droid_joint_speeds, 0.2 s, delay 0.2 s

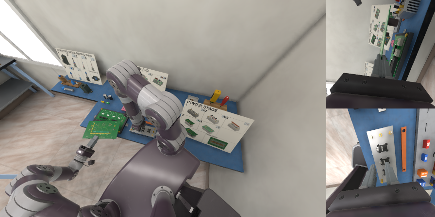R joints -4 15 47 116 3 2 155, 305 -173 111, 0 0 -100, 43 -90 0, 27. L joints 15 68 42 61 -86 -90 98, 481 73 115, 33 -95 1, 1 0 -100, 2. Torso joints 763. Base. Head -49 57. Camera -11 -52 845, 35 -41 -84, -75 -66 0

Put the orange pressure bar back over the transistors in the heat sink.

[0.55, 0.28, -0.17, -0.38, 0.21, 0.30, -0.76, 0.71, 0.00, 0.00, 0.00, 0.00, 0.00, 0.00, 0.00, 1.00, 0.000, 0.000, 0.000, 0.00, 0.00, 0.00]
